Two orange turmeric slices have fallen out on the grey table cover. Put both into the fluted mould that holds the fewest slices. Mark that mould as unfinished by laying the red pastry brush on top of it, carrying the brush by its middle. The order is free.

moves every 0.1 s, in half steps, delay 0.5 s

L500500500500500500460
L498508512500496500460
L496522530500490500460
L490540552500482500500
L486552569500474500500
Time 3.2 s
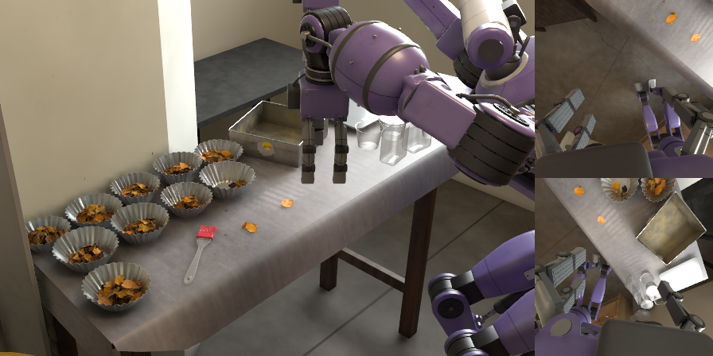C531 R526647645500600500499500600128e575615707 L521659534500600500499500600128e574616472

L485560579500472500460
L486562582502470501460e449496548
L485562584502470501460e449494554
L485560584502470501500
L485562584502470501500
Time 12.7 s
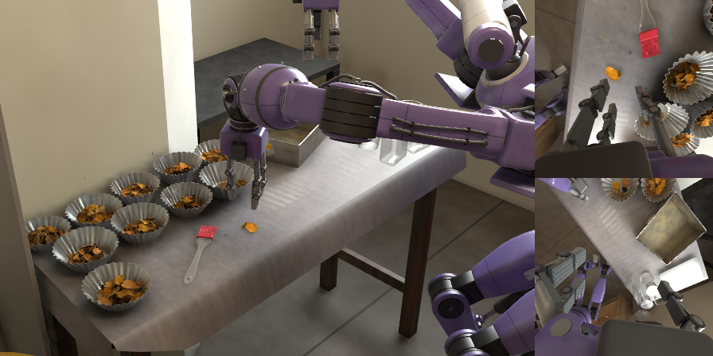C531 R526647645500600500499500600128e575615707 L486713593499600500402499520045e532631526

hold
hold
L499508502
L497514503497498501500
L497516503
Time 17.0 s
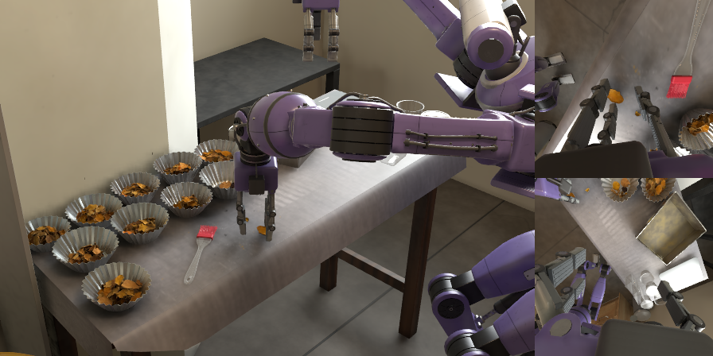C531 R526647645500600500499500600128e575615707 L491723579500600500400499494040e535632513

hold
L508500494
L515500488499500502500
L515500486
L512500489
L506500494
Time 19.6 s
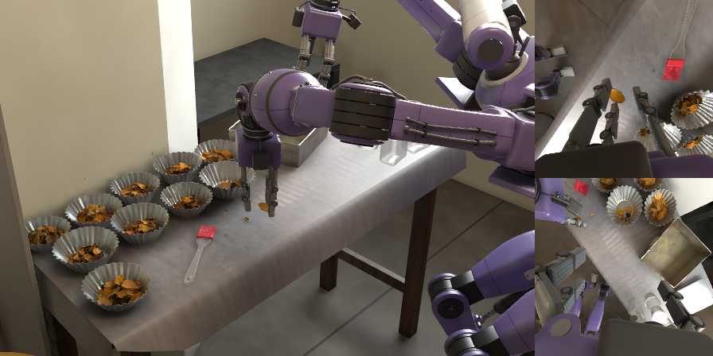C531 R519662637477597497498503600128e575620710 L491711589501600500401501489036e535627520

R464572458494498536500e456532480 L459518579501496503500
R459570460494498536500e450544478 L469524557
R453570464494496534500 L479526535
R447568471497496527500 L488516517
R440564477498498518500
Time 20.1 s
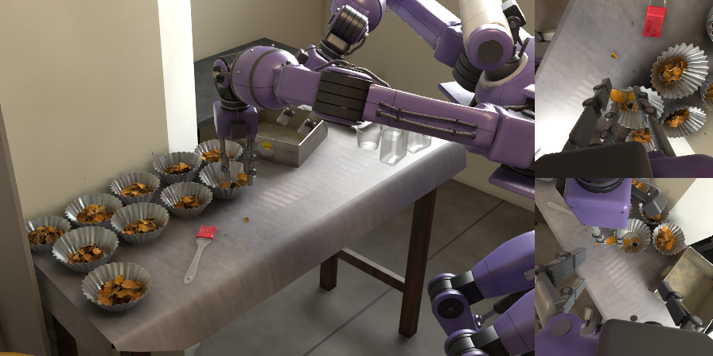C531 R509683626446584493496506600128e571627710 L479708614501600499401501483036e531633550

R440554483499500510500
R447546488499500504500
R458534492 L500500500
R472524496e486508485
R486512497
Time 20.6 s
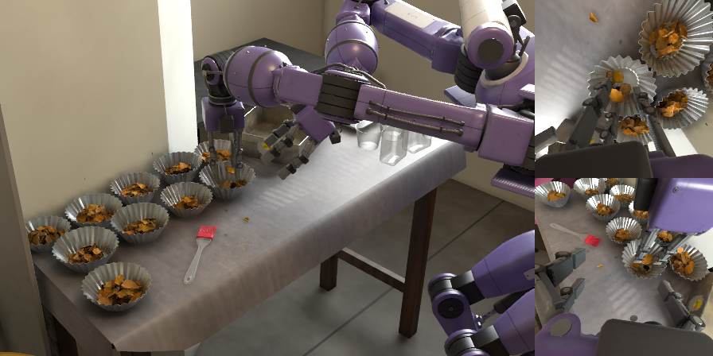C531 R496703616424564489492508599128e557639703 L472713628501600500402501482036e533643572

hold
hold
R499500502
hold
R496504499 L500502500
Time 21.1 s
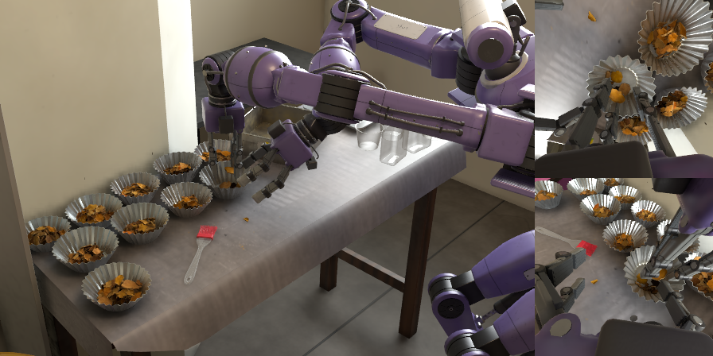C531 R484714613421561488491508599128e550647697 L472713629500600500402500482036e533643571

R494508498 L500504500
R495510496 L500506500
R495508496 L500506500
R492508497 L500506500
R492508499 L500504500
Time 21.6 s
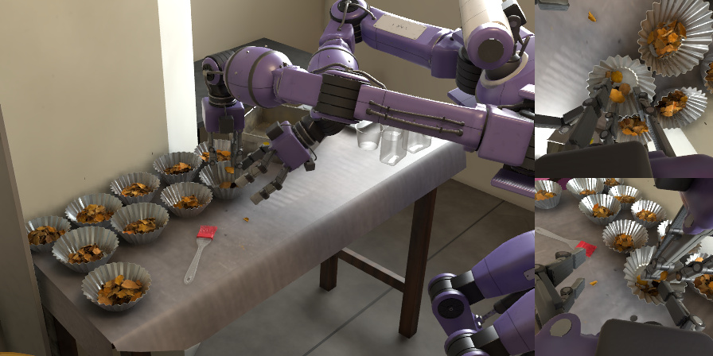C531 R483715613421560488491508599128e550647697 L472713628500600500402500482036e533643571

R492506499 L500502500
R492506499 L500502500
R490504499
R491504497
R491502497
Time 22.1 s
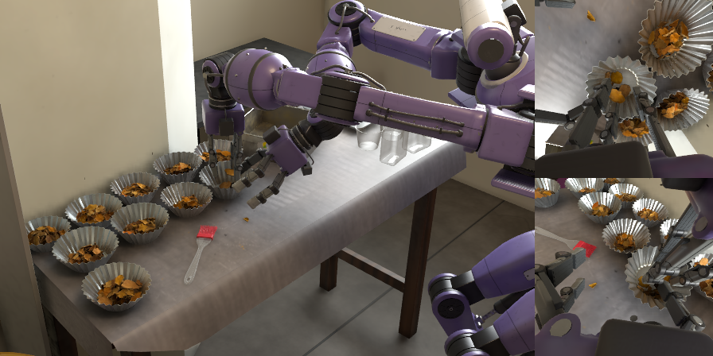C531 R481717612421560488491508599128e549649696 L472715628500600500402500482036e533644571

R492500497
hold
hold
R504498501
R526482505
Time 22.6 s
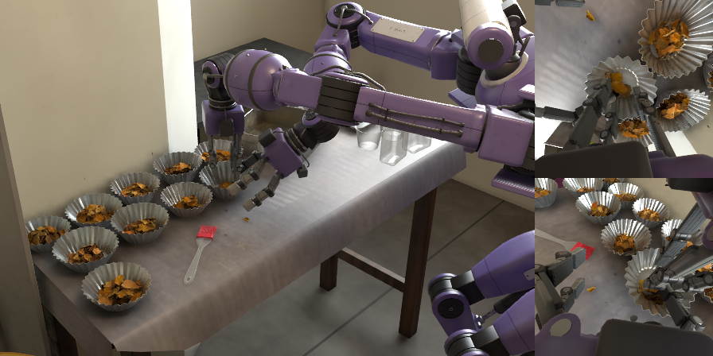C531 R479718611421560488491508599128e548650695 L472715628500600500402500482036e533644571

R550460509
R569444516499500496500
R577436523501500490500 L501496498
R575434535505502480500 L498484487
R569432544505502474500e563434544 L495470471
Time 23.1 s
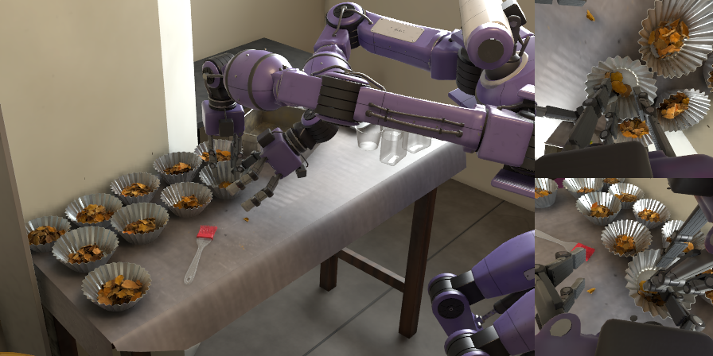C531 R479718611421560488491508599128e548650694 L472715628500600500402500482036e533644571

R565430550504500472500e576438544 L491472442500506500500
R561430555504502472500e580448543 L488486415500512500500
R559432555504502472500 L485496399500516500500
R558436552504502472500 L484498395500516500500e492482408
R547448542504500478500 L483500397501516498500e500486415
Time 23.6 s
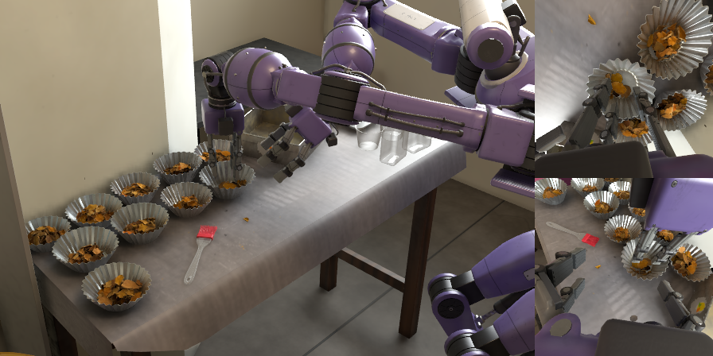C531 R498701618428568489492508599128e558639703 L472713626500600500402500482036e533643570

R532464530502500484500 L485500397501516498500
R516482516501502490500 L483504397498516499500
L483508397498516499500
L486520402500516500500e506508436
L486534408500516500500e506512447
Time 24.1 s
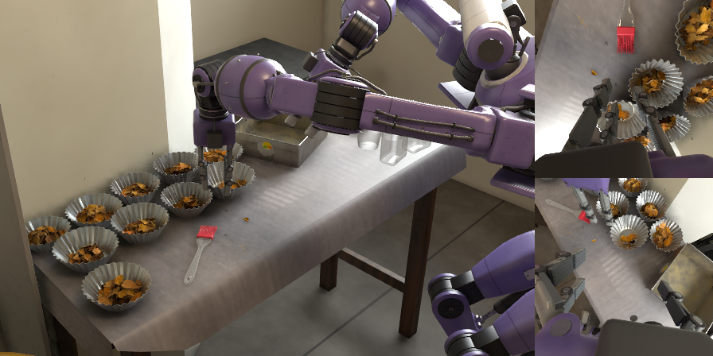C531 R514684632445583492495506600128e579627715 L468710604499600500400499493036e530636547

L489542424500514500500
L490542439500510500500
R500500500 L494536458
L495526473
L496512486
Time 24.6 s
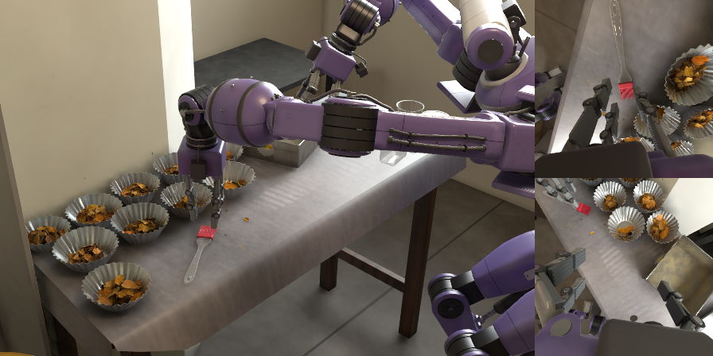C531 R518680636452587493495506600128e584626717 L464713573500600500401500510036e531636526

hold
L500500500
hold
L499502502
L499508504
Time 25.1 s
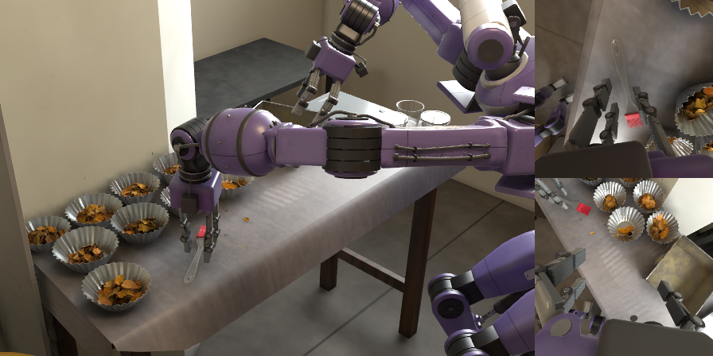C531 R518679636452587493496506600128e584626716 L461722560500600500401500516036e532642518

L497516508500498500486
L496518505
L497516501
hold
hold
L500498500500500500488
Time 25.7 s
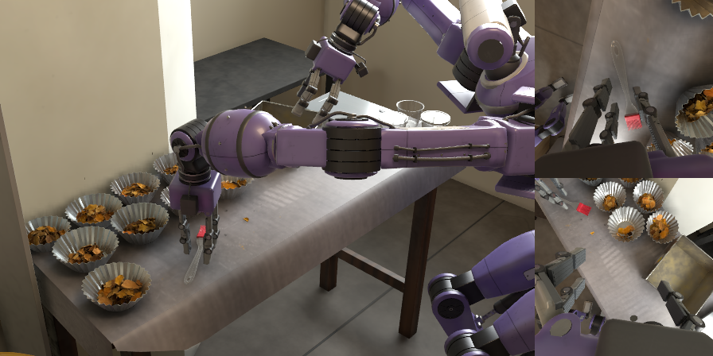C531 R518679636452587493496506600128e584626716 L461723560500600500401500516036e532643518

L500500500
hold
hold
L500498500500500500494
L500488500
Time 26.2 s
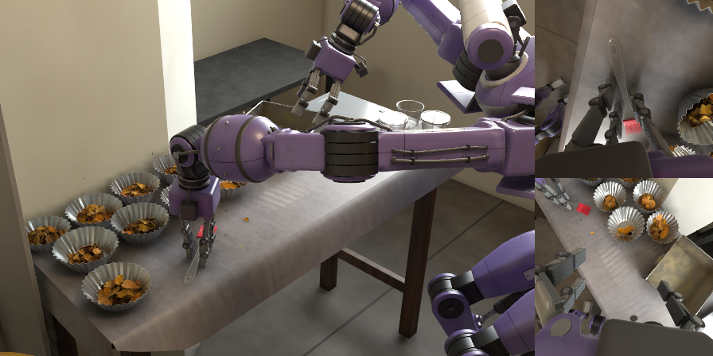C531 R518679636452587493496506600128e584626716 L461726561500600500401500515022e531645519

L500476500
L500464500
L500458500e504474499
L502472501
hold
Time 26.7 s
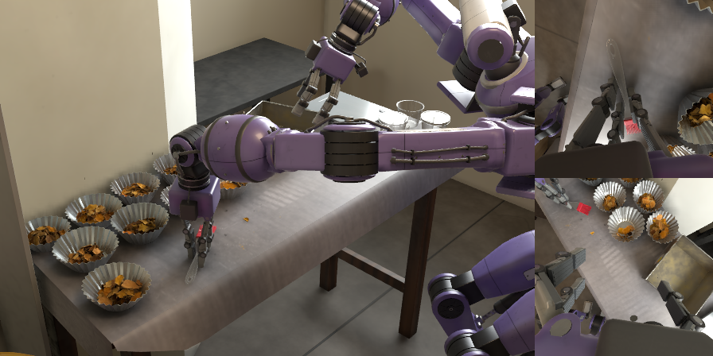C531 R518679636452587493496506600128e584626716 L461726561500600500401500515015e531645519

L500502500
hold
L500496500
L501478503500504500500
L502458513500508500500
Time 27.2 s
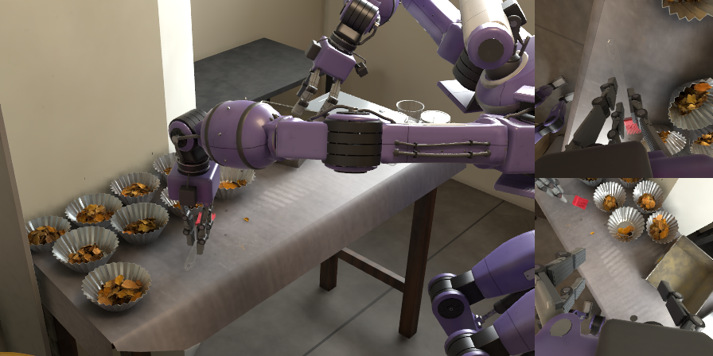C531 R518679636452587493496506600128e584626716 L461717561500600500401500515014e532640519

L508456543498512499500
L516466576498516499500
L518482593500516500500e490488552
L518494600500516500500e495490557
L520500600500516500500e493498563
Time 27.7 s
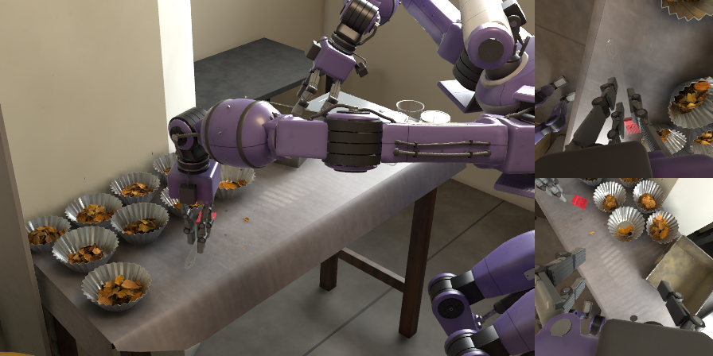C531 R518679636452587493496506600128e584626716 L461716561500600500401500517014e532639519

L517498602502516501500e494502566
L518500600502516501500
L518500600500518500500
L519506596500516500500
L519510591499514502500
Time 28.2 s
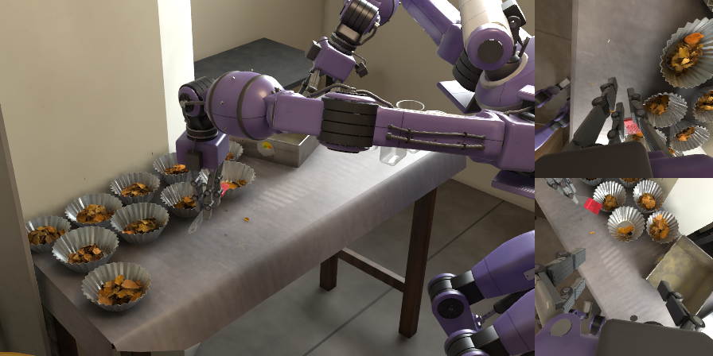C531 R518679636452587493496506600128e584626716 L465708581500600499405501530014e531635530

L514514579501514503500
L513516570502512501500e507514564
L510518556502510501500e508512556
L509516548
L507514534500502500500
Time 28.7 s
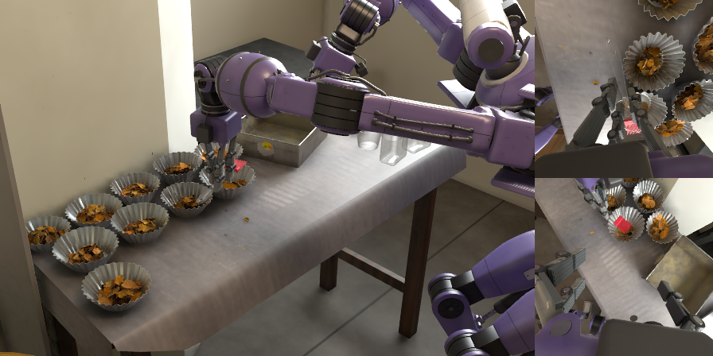C531 R518679636452587493496506600128e584626716 L470708609500600499411501545014e530638551

L505512523500502500500
L500504511
hold
hold
L500500500
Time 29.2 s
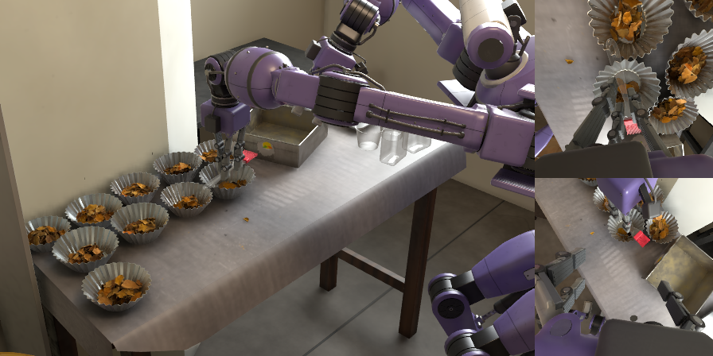C531 R518679636452587493496506600128e584626716 L474713627500600500416500554014e532642567

L500500500500500500521
hold
L500500500
hold
hold
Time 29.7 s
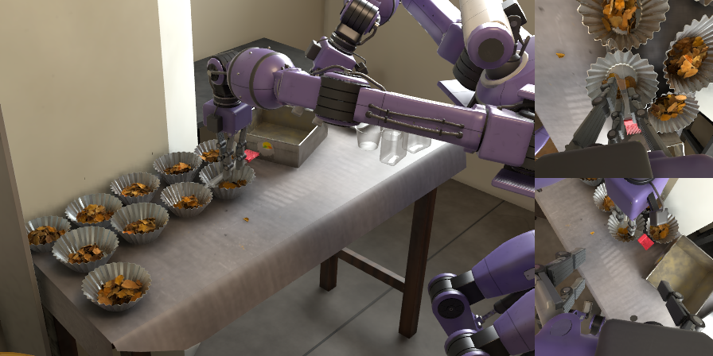C531 R518679636452587493496506600128e584626716 L474714631500600500416500555014e533644570

hold
L500496500
L503476499
L505452498500500500540
L514426496500500500540
L530412494500500500540
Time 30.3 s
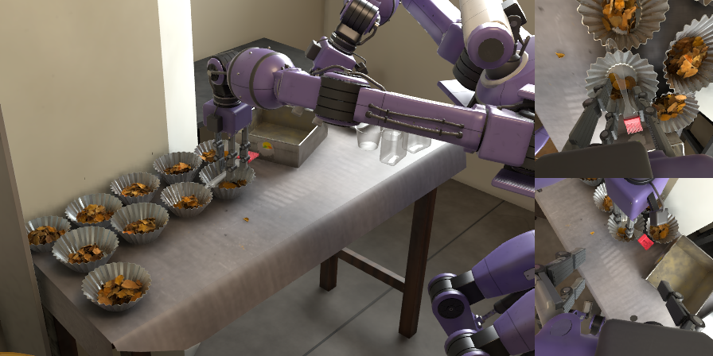C531 R518679636452587493496506600128e584626716 L474714631500600500416500555036e533644571

L548412489500500500540e504426453
L565424485499500497540
L567440483499500497540
L562454486501500498540
L548468489501500498540
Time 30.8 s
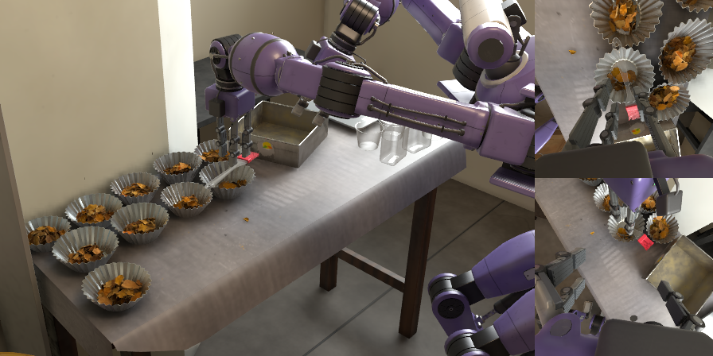C531 R518679636452587493496506600128e584626716 L477702630499600500416499554036e533638568

L532478494499500497540
L516490497499500497539
hold
hold
hold
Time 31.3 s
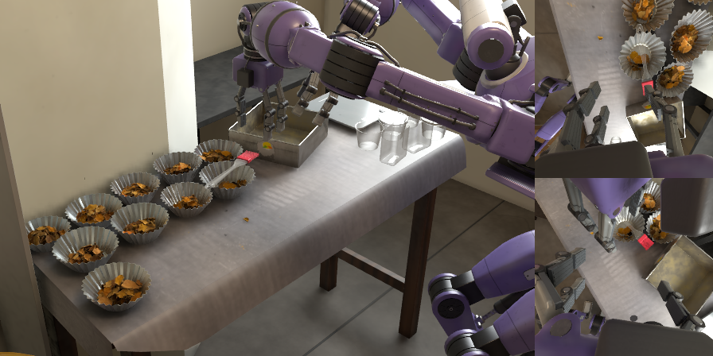C531 R518679636452587493496506600128e584626717 L493684626499600500416499555082e534621553

hold
hold
hold
Re496510501
hold
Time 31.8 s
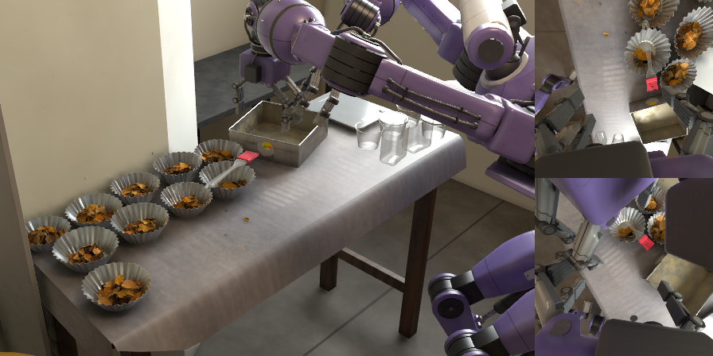C531 R518679635452587492495506600128e584626716 L496682626500600499416500554127e535619551

Re493516502
Re490522503
Re490524503
hold
Re491520501
Re487526500
Re489528502
